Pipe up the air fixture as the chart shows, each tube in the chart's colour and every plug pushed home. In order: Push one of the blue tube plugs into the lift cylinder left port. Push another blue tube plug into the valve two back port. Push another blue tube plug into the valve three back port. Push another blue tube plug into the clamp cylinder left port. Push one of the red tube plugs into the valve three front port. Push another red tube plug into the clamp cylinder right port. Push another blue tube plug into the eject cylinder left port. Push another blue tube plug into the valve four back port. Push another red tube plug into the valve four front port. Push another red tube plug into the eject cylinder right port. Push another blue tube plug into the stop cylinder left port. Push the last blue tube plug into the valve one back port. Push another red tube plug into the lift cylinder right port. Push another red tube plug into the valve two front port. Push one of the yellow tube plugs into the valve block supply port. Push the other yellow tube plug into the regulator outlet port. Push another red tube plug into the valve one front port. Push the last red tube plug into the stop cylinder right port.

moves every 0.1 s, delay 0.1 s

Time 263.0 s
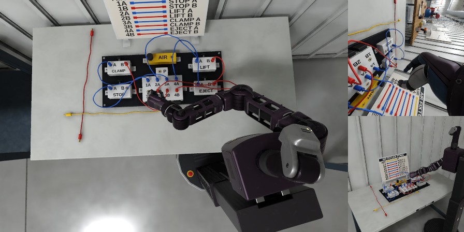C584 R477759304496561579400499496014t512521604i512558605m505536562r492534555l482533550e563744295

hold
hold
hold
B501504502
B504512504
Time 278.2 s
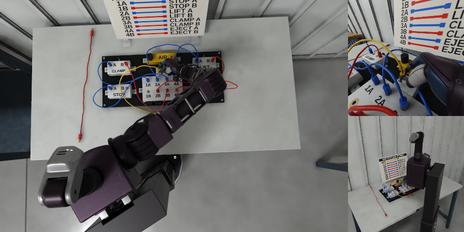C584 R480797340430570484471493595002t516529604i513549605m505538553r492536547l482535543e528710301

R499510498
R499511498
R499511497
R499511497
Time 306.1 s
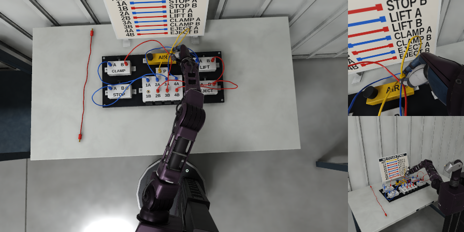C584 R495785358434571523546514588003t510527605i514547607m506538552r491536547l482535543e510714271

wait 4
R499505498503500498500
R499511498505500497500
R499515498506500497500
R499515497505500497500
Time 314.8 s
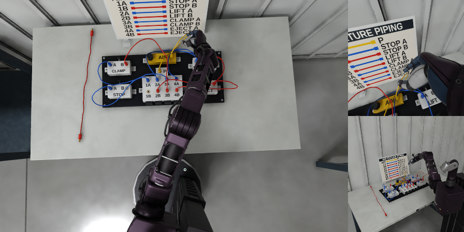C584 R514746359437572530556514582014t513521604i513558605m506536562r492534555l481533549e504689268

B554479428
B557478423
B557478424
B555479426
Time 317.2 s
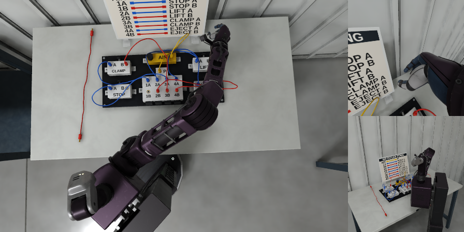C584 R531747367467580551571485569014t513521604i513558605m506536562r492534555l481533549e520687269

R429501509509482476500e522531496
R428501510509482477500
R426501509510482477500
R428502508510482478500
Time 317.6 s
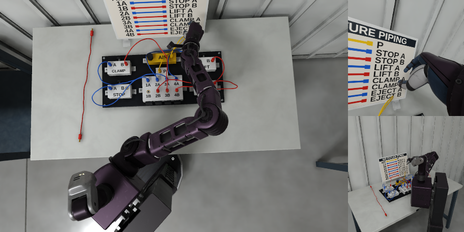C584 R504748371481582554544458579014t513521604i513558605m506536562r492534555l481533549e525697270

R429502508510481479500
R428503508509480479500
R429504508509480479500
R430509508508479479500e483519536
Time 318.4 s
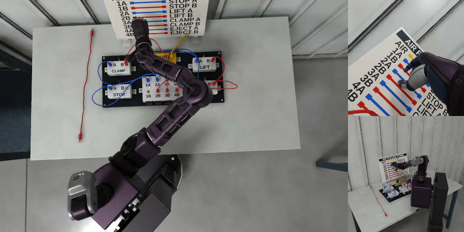C584 R452755378493576565470436571014t513521604i513558605m506536562r492534555l481533549e515715296

R433522507505477479500
R433523508504477479500
R434523508504478478500
R433523508503477478500e452555523
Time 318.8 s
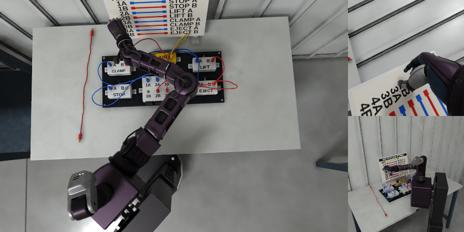C584 R428764381495574567435447554014t513521604i513558605m506536562r492534555l481533549e504739306

R432522507503477477500e447537521
R432524507503477477500e441523521
R435529507503478476500e439513518
R442539506503479475500
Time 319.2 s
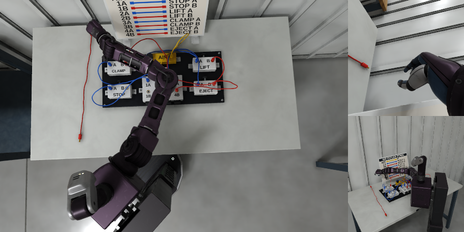C584 R403774385498573568409470529014t513521604i513558605m506536562r492534555l481533549e482750314

R452547505503480476500
R467555505501484479500
R479556507500489483500
R491546507
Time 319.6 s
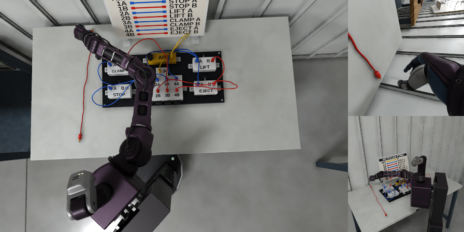C584 R389793387504572570400497508014t513521604i513558605m506536562r492534555l481533549e463753316

R498532506
R501517503
R502506501501500500500
hold
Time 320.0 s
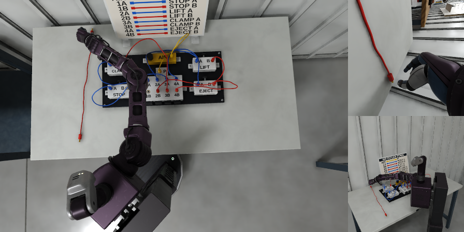C584 R388802389505571570400500507014t513521604i513558605m506536562r492534555l481533549e458756315

hold
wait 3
R501498497
hold
hold
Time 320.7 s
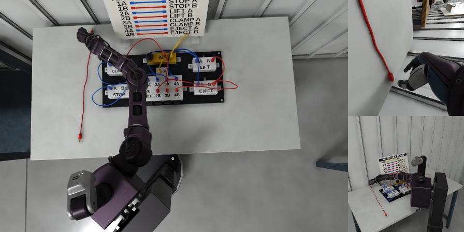C584 R388802389505571570400500507014t513521604i513558605m506536562r492534555l481533549e459756315

hold
R501505501
R501511503
R501516505501501500500
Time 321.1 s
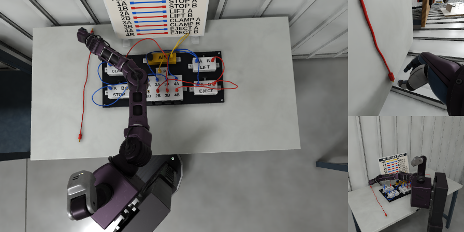C584 R389804390505571570400500507014t513521604i513558605m506536562r492534555l481533549e457756315

R501516505
R501515504
R501513503
R500511502
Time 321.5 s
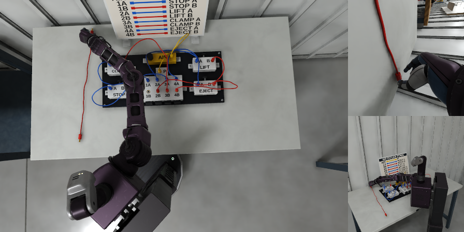C584 R389810392505571571400500508014t513521604i513558605m506536562r492534555l481533549e453759314

R500509501
R500505500
hold
hold
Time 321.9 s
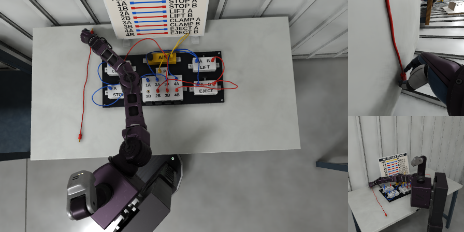C584 R389812393505570571400500508014t512521604i513558605m506536562r492534555l482533549e451759313

Rt500501500i500499500l501499501
Rt501507499i501493499m499500499r500500499l501499500
Rt501509498i501491498m500500497r500500497l501500498
Rt501506499i501494499
Rt500504499i500497499m500500497l501500498
Ri500497500m500500497r500500498l500500498
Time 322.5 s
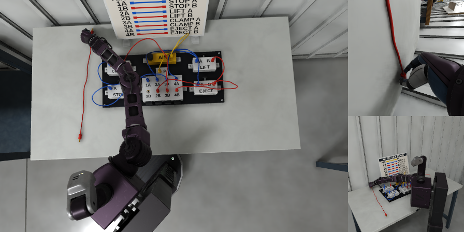C584 R389812393505570571400500508004t513527603i513552604m506536559r492534553l482533548e451759313

Rr500500498
Rm500500498r500500498l500500498
Rt501504500i501496499m500501498r500501498
R501497498t501506499i501494498l500501498
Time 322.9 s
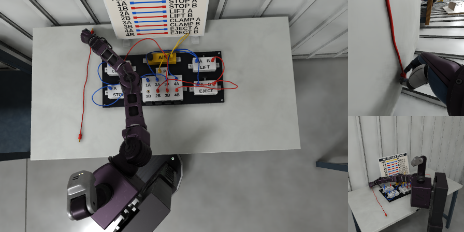C584 R389812393505571571400500508004t513528603i513551605m506536556r492533551l482533546e451759313

R502490496t501508498i501492497m500501498r500501498
R504480494
R506469492499501500500t501509498i501492498m500500498r500501498l500501499
R508460491497502501500m500500499
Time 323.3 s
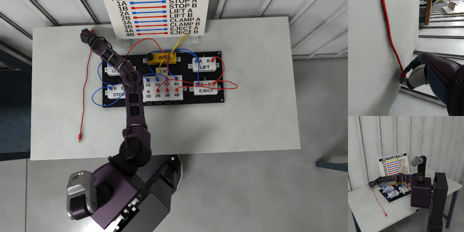C584 R390808392506571571400500508003t513528604i513551604m506538554r492535548l482534544e457757314

R510450489491503504500l500501499
R512443488485505507500t501511496i502488496r499501499
R515438485481506508500t501513495i503486495
R518437482480507509500t501515494i503484493
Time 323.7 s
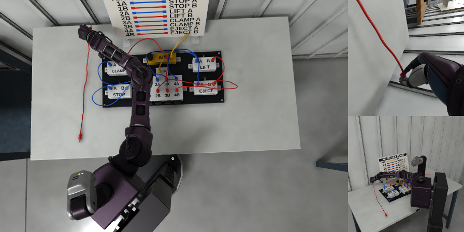C584 R394790388505579561401495513002t513529604i513551605m506537553r491536547l482535543e467749317

R524441476480507509500t502517493i503482492e531473502
R530447471479507509500t502520492i503480491e536473499
R536457465479507509500t503521491i503479490
R541466460479507509500
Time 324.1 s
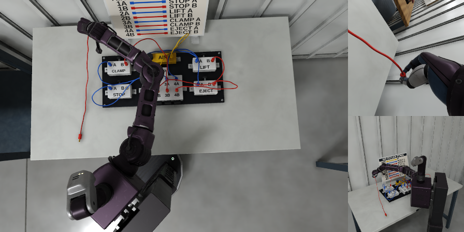C584 R403769378499592538404489525002t512529604i513550604m506537553r491536547l481535543e480739317

R544476456479506509500
R546481455479506509500
R547485454479507509500
R547486454479507509500
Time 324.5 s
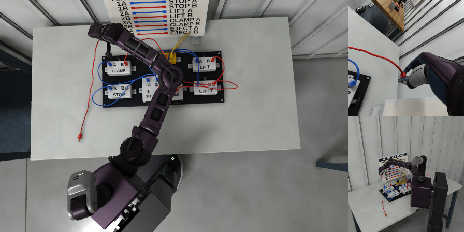C584 R420760362490599514408486536002t512529604i513550604m506537553r491536547l481535543e501732308

R547487453478507509500
R547487453478507509500
R546487454478507509500e542474454
R546487454479507509500
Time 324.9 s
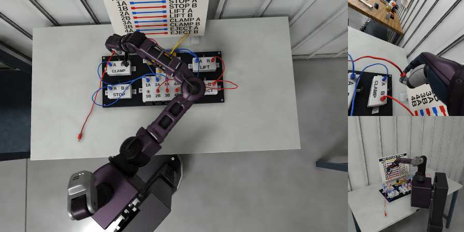C584 R437756343479597489414487549002t512529604i513550604m506537553r491536547l481535543e519721293

R547489454479507509500
R547494455479507509500
R543508458479507510500
R538526464479507510500
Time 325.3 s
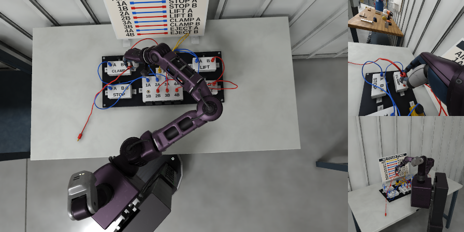C584 R455752325466588468420491560002t512529604i513550604m506537553r491536547l481535543e531716273

R528542474480506509500
R520551483482506508500e507524489
R511550490488504505500e504528497
R505544494494502502500
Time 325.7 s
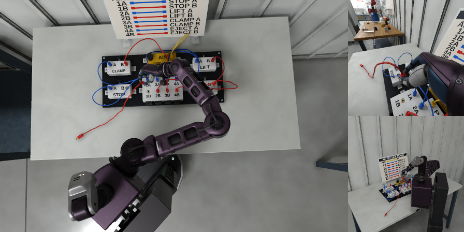C584 R465767315453573451426498567002t512529604i513550604m506537553r491536547l481535543e535724265

R502537497498500500500
R500532498
R499527499
R498521500
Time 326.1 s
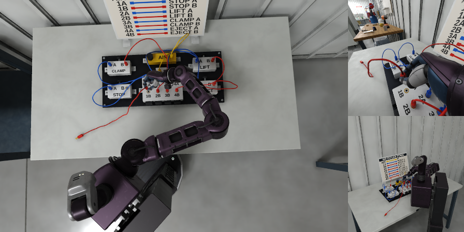C584 R466781314452571449426499568002t512529604i513550604m506537553r491536547l481535543e534729267

R499518500
R499516500t503514495i503486495
R499516500t502508498i501492498m500501499
R499515500
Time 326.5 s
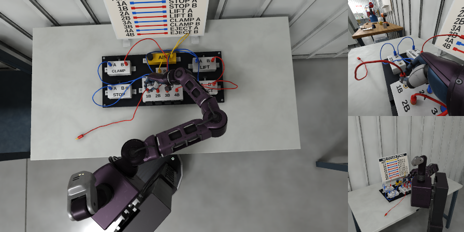C584 R466788314452571449427499568002t513529604i514551605m506538553r491536547l481535543e534732269

R499510500t501510497i501490497
Rt501512496i502488496
Rt501511497i502489497
hold
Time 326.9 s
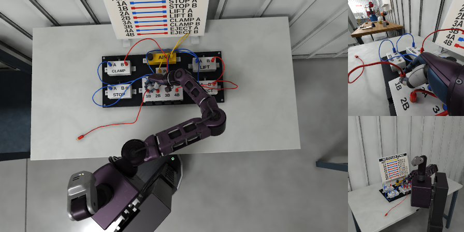C584 R466792314452571449426499568003t512529604i514551605m506538552r491536547l481535543e533733270

Ri501489496
Ri501488496
hold
R498500501
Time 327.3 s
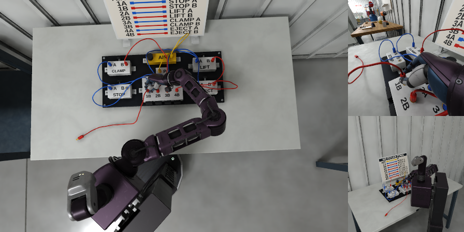C584 R466792314452571449426499568003t512529604i513550605m506538552r491536547l481535543e533733270

R497501501
hold
R498500500
hold
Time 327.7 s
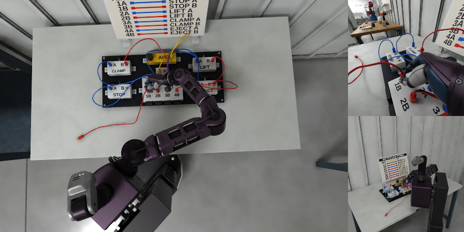C584 R466792314452571449427499568003t512529604i513550605m506538552r491536547l481535543e533733270

hold
R499500500497500501500
R499501501495500502500e498508504
R498502502494500502500
R498502502494500502500
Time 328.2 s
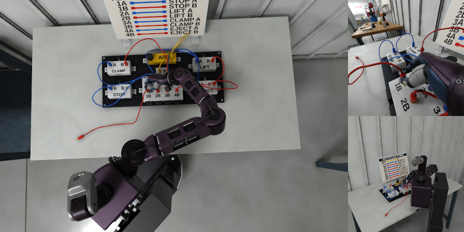C584 R466792314451568446427500568003t512529604i513550605m506538552r491536547l481535543e533735271

R498503501495500502500t502513496i502487496e498508503
R499504500t502516494i503485494
R499506499t502518493i503482493
R500507499t503521492i504480491
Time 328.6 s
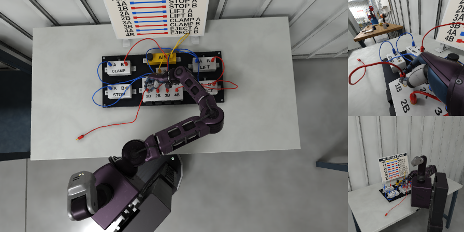C584 R465793315449565443426502568003t512529604i514550605m506538552r491536547l481535543e532737272

R499506499t503523491i504478490
Rt504525489i505476488
hold
hold
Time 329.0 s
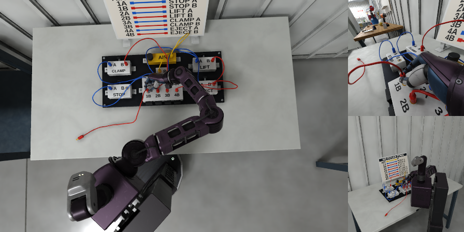C584 R465794315450565443426502568002t513529604i513550605m506538552r491536547l481535543e532737273

hold
hold
R500505498
R500506498
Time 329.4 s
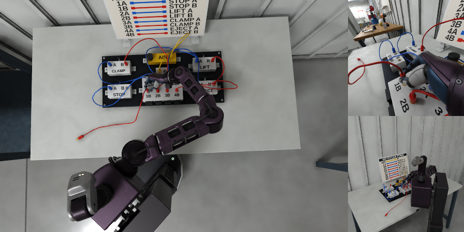C584 R465794315450565443426502568002t513529604i513550605m506538552r491536547l481535543e532737273

hold
R499504499
hold
R499503498
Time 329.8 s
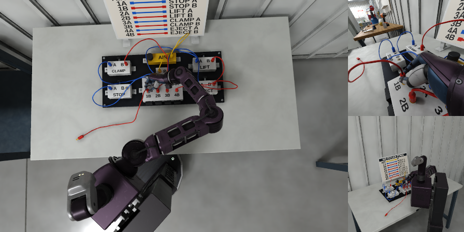C584 R465795315450565443426502567002t513529604i513550605m506538552r491536547l481535543e532737273

hold
R499504498
R499506498
R499507498
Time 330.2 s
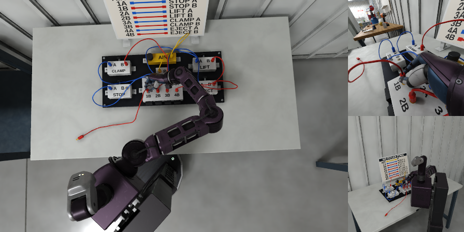C584 R465795315450565443426502567002t513529604i513550605m506538552r491536547l481535543e532737273

R500508498
R500507498
R500507498
R500508498
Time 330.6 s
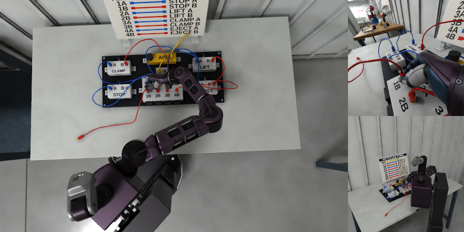C584 R465796315450566444426501567002t514529604i513549605m506538552r491536547l482535543e531738273

R500508498
R500509498
R500511497
R501512497
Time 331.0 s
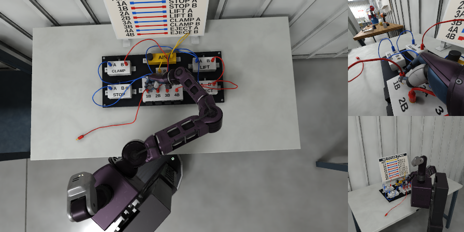C584 R465796315450566444426501567002t516529604i513549605m506538552r491536547l482535543e531738274

R501513497
R501514497
R501515497
R501516496
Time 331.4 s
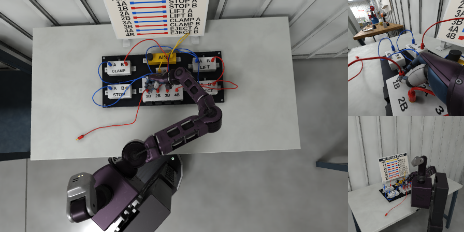C584 R465798315450566444426501567002t518529604i514549605m506538552r491536547l482535543e531739274

R501516496
R502515496
hold
hold
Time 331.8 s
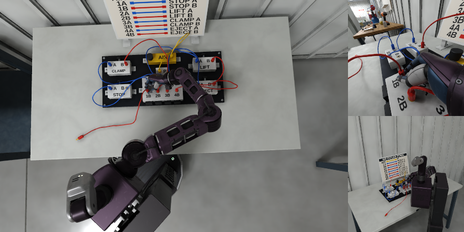C584 R465799315450566444425501567002t520529604i514548604m506538552r491536547l482535543e531739274

hold
R502503496t497523490i504480491m500499501r500500501
R502495496t495512495i502490496m500499504r501498502l501499503
R501494497t493499499i500502500m500499507r500499504l501498505
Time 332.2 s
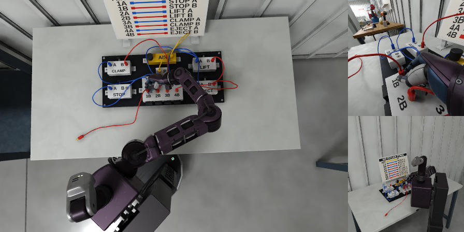C584 R465799315451567443425502567002t519529604i513549605m506537553r491535548l482535544e531739274

Rt494495500i499506500r500499505l501498505
R501497497t496495500i499506500l500499504
R501498497t497495500m499500502l500499503
R501495498r500500502l500499503
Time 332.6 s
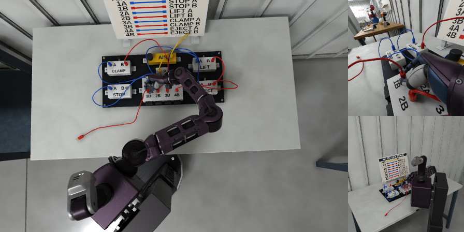C584 R465797315450565443426502567010t512524604i513556605m506537559r491534553l482533550e531738273

R501491498t499497500i500500501m500500502
R500487499i500499500m500500502
R499486499t500504500i500495500m500500502r500499501
R499489500t501505501i500494500l500500499
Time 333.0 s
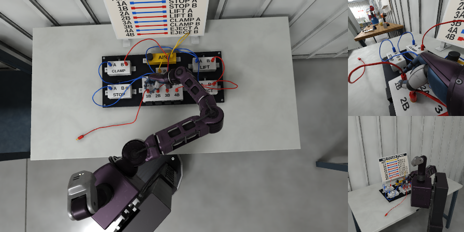C584 R466793315450565443426502568011t511522604i513555605m505537562r492534555l482532552e532736272

R499494500t501504500r500500501
Rt501505500i501494500
Rt501505500i501494500
Ri501494500
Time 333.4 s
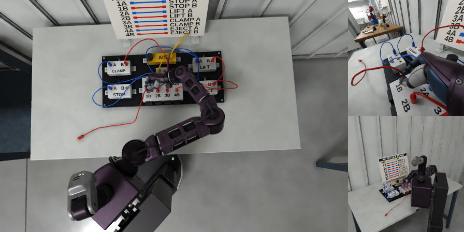C584 R466791315449564443427502568001t512529605i513548606m505537562r492534556l482532551e532736271

R499501500t500505500i501494499
R499502500t500505500i501494499
R499503500t500506500i501494498
R499505500t500506500
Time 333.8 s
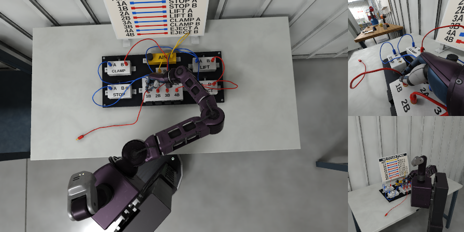C584 R466791315449564443427502568000t513531605i514544606m505537562r492534556l482532551e532736272

R499508500t500507498i501493498
R499510500t501515494i502484494m500500498r500500498l501500498
R499512500t502523490i504476489m500500497
R499513499t501525489i503475487r500500497l501500498
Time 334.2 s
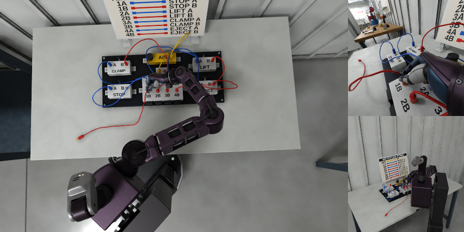C584 R466793315449564443427502568000t514531606i516544606m505537560r492534554l482532549e532737272

R499514499t501525489m500500497l501500498
R499513499r500500498l501500498
R499514499m500500497r500500498l500500498
Rr500500498l500500498
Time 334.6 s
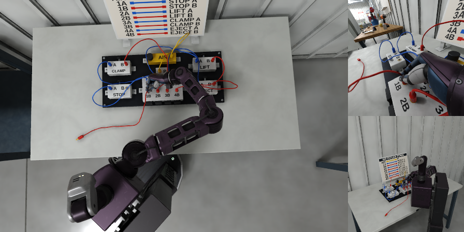C584 R465795315449564443427501568000t514532605i515544606m505537557r492534552l483532547e531738273

Rm500500498r500500498l500500498
Rm500500498r500500498l500500498
Rm500500498r500500498l500501498
R500513499m500500498r500501498
Rm500501498
Rl500501499
R499508499r500501499
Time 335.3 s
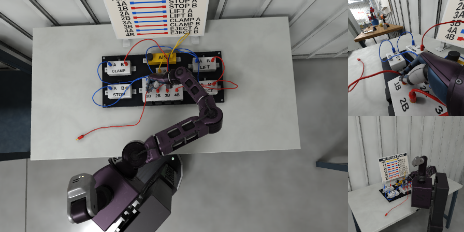C584 R465795315449564443426501568000t514532605i515544606m505538553r492534548l482534544e531738274

R499501499
R499495499l500501500
R500493499r499501499
R499494498t502522491i503478490m500500501r499501500
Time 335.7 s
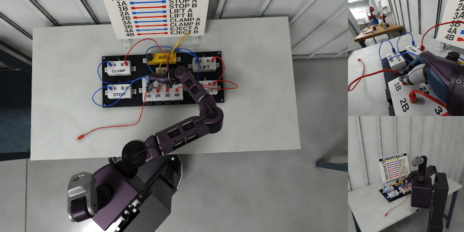C584 R466793315449564443427502568000t513532605i515544606m505538553r492535547l482535543e532737272

Rt501509496i501492496m500499504r500499502l500500501
Rt500494499i499508500m500498507r500499505l500499504
Rt500489499i499513499m500500506r500498507
Rt500487500i498514499m500500505l500499503
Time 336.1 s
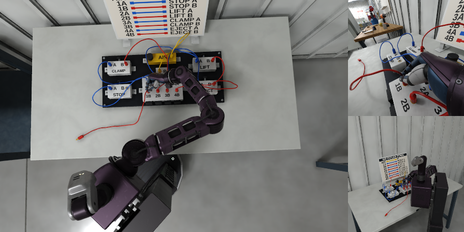C584 R466792315449564443427502568000t513530604i514548606m505536558r492534551l482534546e532736272

Rt500492500i499509500m500500502r500500504
Rt500498500i499503500m500500502l500500501
Rr500500501l500500501
Ri500499500m500500501l500500501
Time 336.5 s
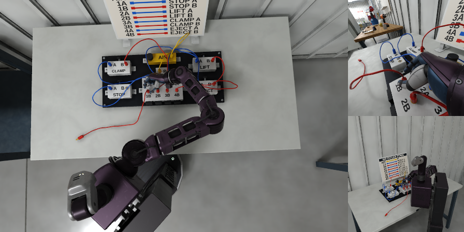C584 R466792315449564443427502568014t513521604i513558605m505537562r491534556l481534549e532736272

hold
Rl501499502
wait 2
R502493504
R505485508
R508476510
R508468509
